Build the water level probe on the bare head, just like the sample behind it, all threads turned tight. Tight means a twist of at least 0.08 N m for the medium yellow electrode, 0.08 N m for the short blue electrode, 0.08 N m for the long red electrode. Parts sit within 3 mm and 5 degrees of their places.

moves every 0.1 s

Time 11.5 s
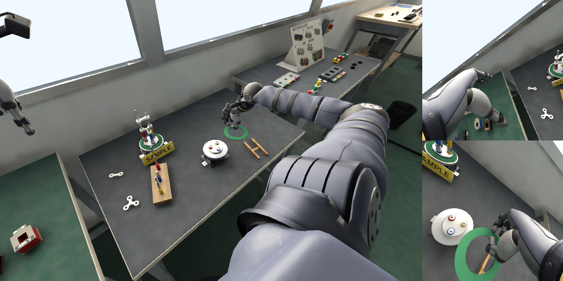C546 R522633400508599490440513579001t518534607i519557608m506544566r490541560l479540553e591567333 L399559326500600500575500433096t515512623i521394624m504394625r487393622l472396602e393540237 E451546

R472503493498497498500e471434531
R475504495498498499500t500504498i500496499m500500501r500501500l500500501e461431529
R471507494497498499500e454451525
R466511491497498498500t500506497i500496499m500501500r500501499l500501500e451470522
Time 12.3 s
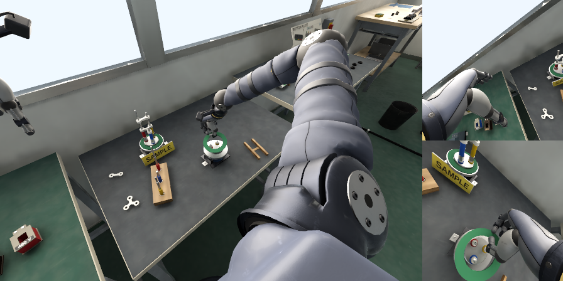C546 R501641394514598484436521574001t518533607i519555607m506545565r490542558l478541553e561537351 L399560326500600500575500433096t515512623i521394624m504394625r487393622l472396602e393540237 E451546

R500505500t500505497i500498500m500500498
Rt500504497m500499500r499500500l501500500
Rm500500502r500499501l501500501
Rr500499502
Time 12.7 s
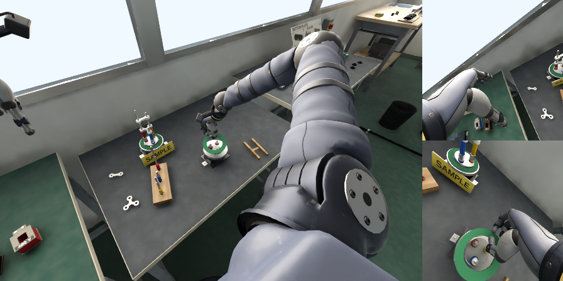C546 R500643394513598484436521574001t518533607i519555608m506544564r490543557l478541552e560538352 L399559326500600500575500433096t515512623i521394624m504394625r487393622l472396602e393540237 E451546

Rm500500502l500500502
R500500500499499500500
R500500500497497500500
R499500499495494500500
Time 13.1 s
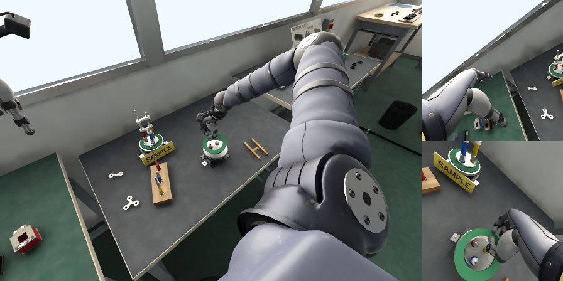C546 R500643394514597482435522572001t518533607i519556608m506544566r490542559l478541554e560538352 L399559326500600500575500433096t515512623i521394624m504394625r487393622l472396602e393540237 E451546

R498499499493491501500
R498500499491489502500e499511502
R498500499490488502500e491507504
R497499499491488502500e483499505
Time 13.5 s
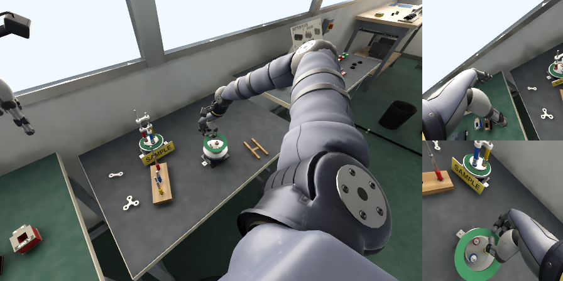C546 R499643393515595472424529558001t518533607i519556608m506544566r490542559l478541554e559542353 L399559326500600500575500433096t515512623i521394624m504394625r487393622l472396602e393540237 E451546

R497499498491488502500e475493506
R497499498493491502500e474491505
R497500499496494501500t500505497e479493503
R499499500
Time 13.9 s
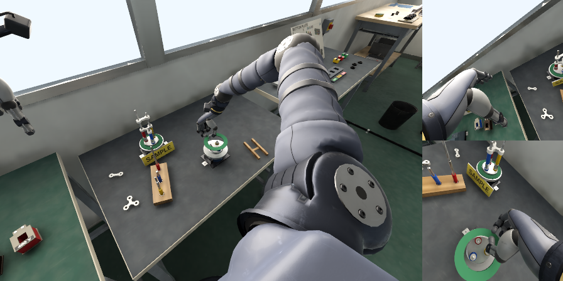C546 R498642393517592465416532543001t518533607i519556608m506544566r490542559l478541554e549539355 L399559326500600500575500433096t515512623i521394624m504394625r487393622l472396602e393540237 E451546

R500499500499499500500e496498500
Re498499500
hold
hold
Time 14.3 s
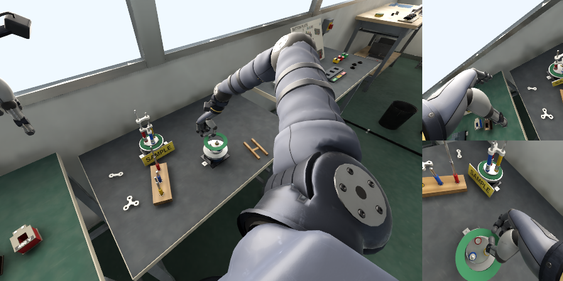C546 R498642393518592464416533542001t518533607i519556608m506544566r490542559l478541554e548539355 L399559326500600500575500433096t515512623i521394624m504394625r487393622l472396602e393540237 E451546

R500501499499500501500e496498500
R500502499e492498501
R500501499499501501500e496498500
R500500499e498499500
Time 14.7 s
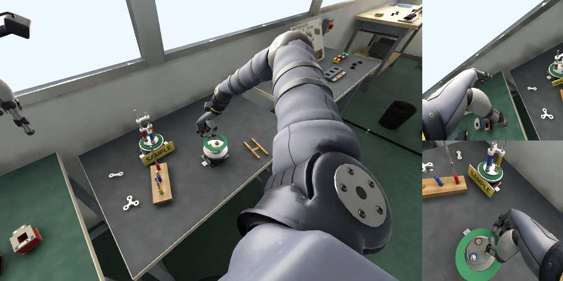C546 R498643392516591463415532543001t518533607i519556608m506544566r490542559l478541554e546538355 L399559326500600500575500433096t515512623i521394624m504394625r487393622l472396602e393540237 E451546

hold
hold
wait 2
L500501500
R501499500 L500503500
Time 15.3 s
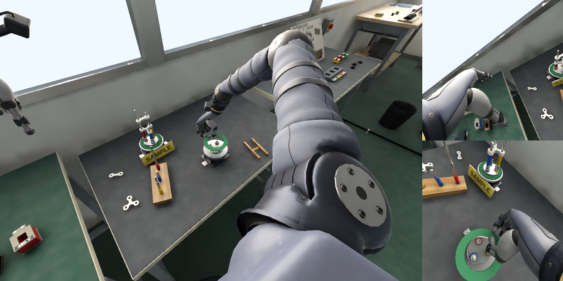C546 R498643392516591463415532542001t518533607i519556608m506544566r490542559l478541554e546538355 L399559326500600500575500433096t515512623i521394624m504394625r487393622l472396602e393539237 E451546

Re502502499 L500507499e500507500
Re503504498 L500512499e500512500
Re504505497 L500515500e500515500
Re504505497 L500516500e500517500
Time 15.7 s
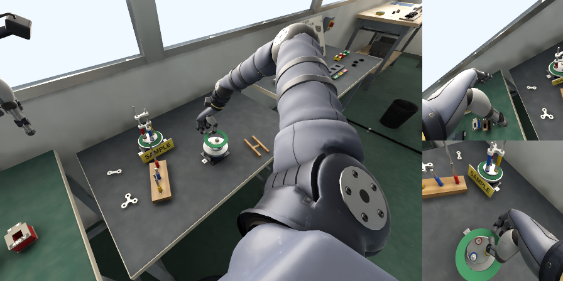C546 R498637392516591463415532543001t518533607i519556608m506544566r490542559l478541554e547534354 L399560326500600500575500433096t515512623i521394624m504394625r487393622l472396602e393539237 E451546

Re503506496 L500517500e500518500
Re503506496 L500517500e500518500
Re503506496 L500516499e500517500
R499500500e502505497 L500514499e500515500
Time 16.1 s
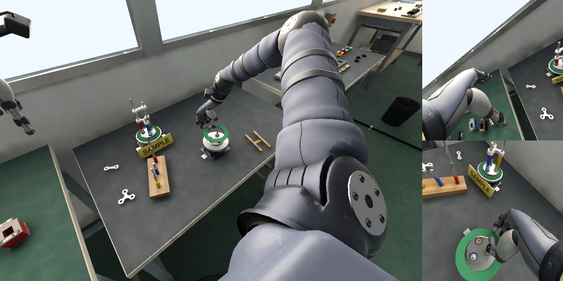C546 R498629392516592463415532543001t518533607i519556608m506544566r490542559l478541554e549528352 L400559326500600500575500433096t515512623i521394624m504394625r487393622l472396602e393539237 E451546

Re501505498 L500511500e500511500
L500507500e500507500
hold
hold
hold
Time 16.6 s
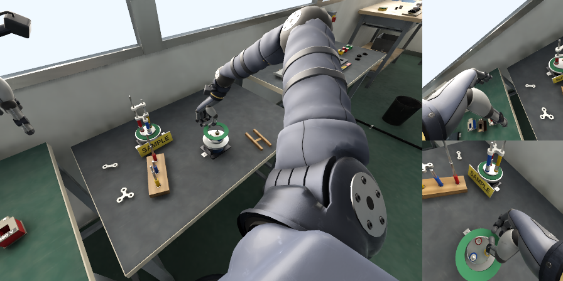C546 R498627392516591463415532543001t518533607i519556608m506544566r490542559l478541554e549527352 L399559326500600500575500433096t515512623i521394624m504394625r487393622l472396602e393540238 E451546

hold
R500502500499500501500
R500505500498500502500e505510502
R500509500498500503500e507515503
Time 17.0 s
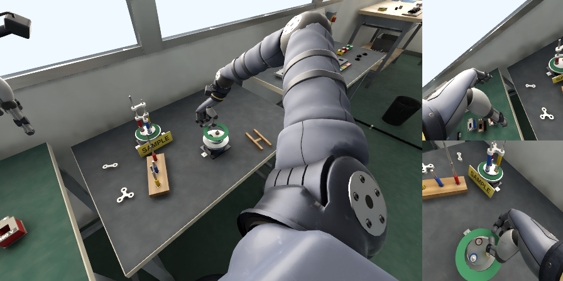C546 R498628393514591461415531542001t517533607i519556608m506544566r490542559l478541554e550529352 L399559326500600500575500433096t515512623i521394624m504394625r487393622l472396602e393540238 E451546

R501512500499500504500e509517503
R501513500500500504500e511516501 L500500500
R500512499501500504500e510514501
R500510499502500503500e509511500
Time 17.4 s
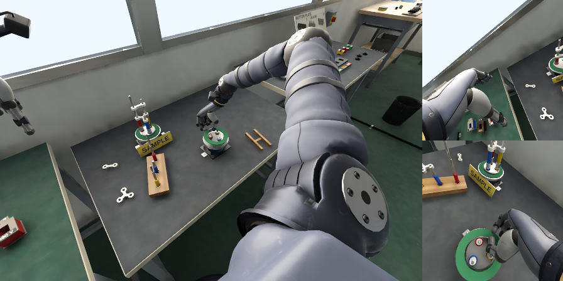C546 R498634392509592461413526542001t517533607i519556608m506544566r490542559l478541554e554536353 L399559326500600500575500433096t515512623i521394624m504394625r487393622l472396602e393540237 E451546

R500507500501500502500e506509500
R500505500e504507500
Re502504500
R500501499
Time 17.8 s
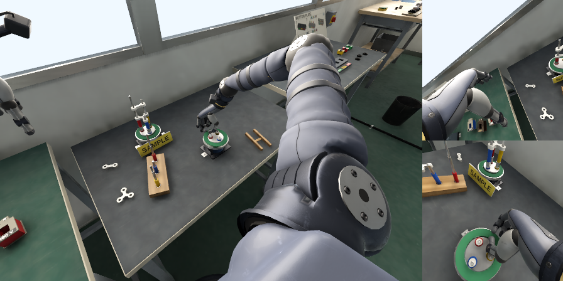C546 R498635393508592462413525542001t518533607i519556608m506544566r490542559l478541554e556539353 L399559326500600500575500433096t515512623i521394624m504394625r487393622l472396602e393539238 E451546

hold
Rt501505497
hold
Rt501503498i500498500
Rt500501500i500499500
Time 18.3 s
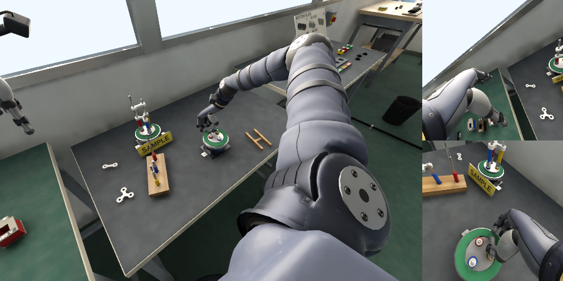C546 R498635392508592462413525542001t517534607i519556608m506544566r490542559l478541554e556539353 L399559326500600500575500433096t515512623i521394624m504394625r487393622l472396602e393539238 E451546

Rt500499500i500501500
Rt500497500i500502499
Rt500496500i500503499
Rt500495501i499504500
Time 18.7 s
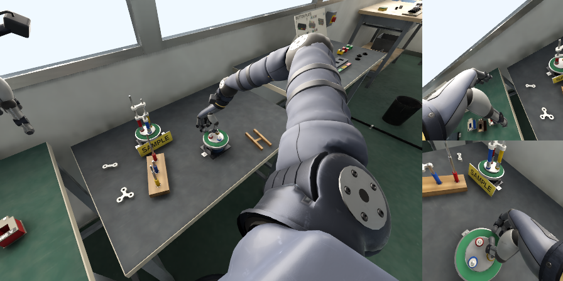C546 R498635392508592462413525542004t517532606i519558608m506544566r490542559l478541554e556539353 L399559326500600500575500433096t515512623i521394624m504394625r487393622l472396602e393539238 E451546

Rt500492501i499508500m500499503r500499503l500500502
Rt499492501m500498504r500498503
Rt499493500m500500506r500498504
Rt499494500i500501500m500501505r500499503l500500502
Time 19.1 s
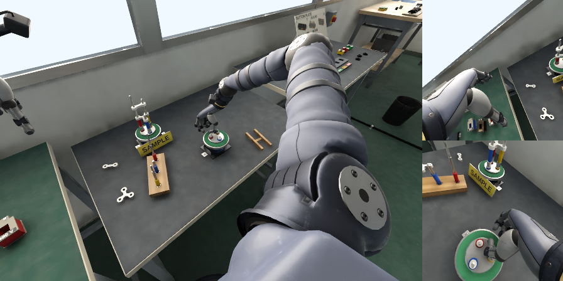C546 R498635392508592462413525542012t518527607i518566608m506543570r490540562l478541556e556539353 L399559326500600500575500433096t515512623i521394624m504394625r487393622l472396602e393539238 E451546

Rt498495500
Rm500500502r500500502
Rt497497500r500500502l501498502
Rt496498500l501498502
hold
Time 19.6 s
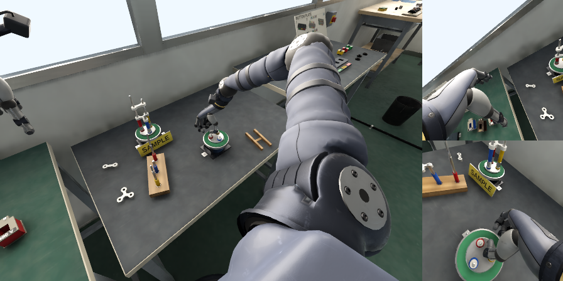C546 R498635392508592462413525542014t519525606i518566608m506543574r490540566l479539559e556539353 L399559326500600500575500433096t515512623i521394624m504394625r487393622l472396602e393539238 E451546

Rt496498500
Rt496498500
R503497502
R503492501t496499500
R503484499501500501500t495499500e514495495
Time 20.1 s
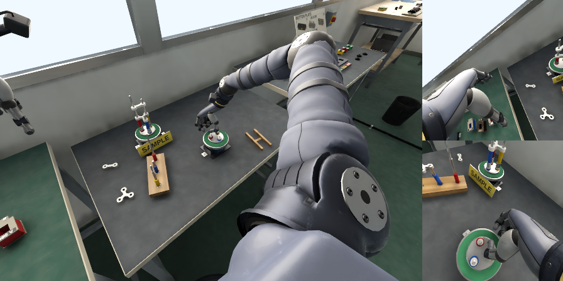C546 R498633392508592462413525542015t516525606i518566608m506543574r490540566l479539559e557538353 L399559326500600500575500433096t515512623i521394624m504394625r487393622l472396602e393540237 E451546

R503477496501501501500e522495492
R504471488502503502500t501502500e529491488
R506470481503504503500t503504500e537490482 L500500499
R506474479502504503500e535495482
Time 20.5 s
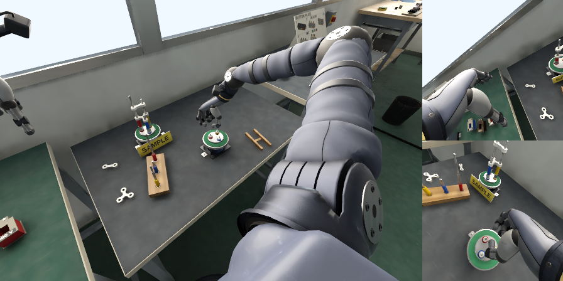C546 R500621386503594465414520547012t516527606i518566608m506543574r490540566l479539559e570534347 L399559326500600500575500433096t515512623i521394624m504394625r487393622l472396602e393540238 E451546

R506480480502503503500
R505483482502503502500 L500500500
R505482481502503502500
R507476477503504503500
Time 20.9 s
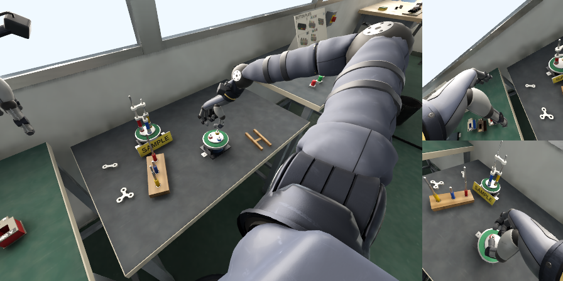C546 R502613377498595469416515552011t517528606i518566608m506543574r490540566l479539559e581531339 L399559326500600500575500433096t515512623i521394624m504394625r487393622l472396602e393540237 E451546

R508472473503505504500
R511470470503506504500
R512469468504507504500
R511469468504507504500
